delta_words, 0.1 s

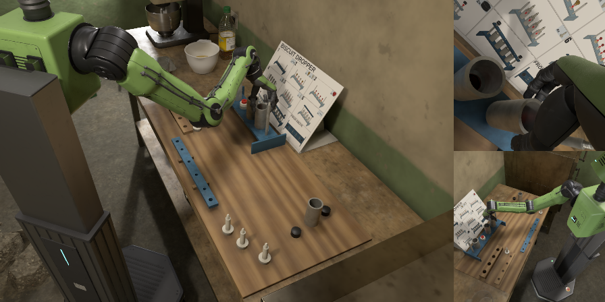R 135 814 1158, -8 93 -37, 89 23 40, 52, tips 15 13 125, 24 81 126, 7 80 125, -10 40 64. Base. Camera 969, 0 66 75, 100 0 0

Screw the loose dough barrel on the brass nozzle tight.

R left 1 down 1 away 1 tipnear 7 ccw 25 tipright 4 close 11t500507500i500495500m500496501r500500501 B500500500
